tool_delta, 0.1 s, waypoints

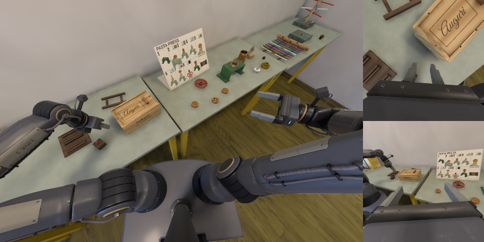R 299 375 301, -84 21 49, 52 6 86, 110. L -390 533 283, 8 95 29, 98 -2 -18, 35. Base. Camera 649, 0 86 51, 100 0 0

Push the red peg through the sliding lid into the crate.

R500501500500500500500 L435462503508494480500 B500500500
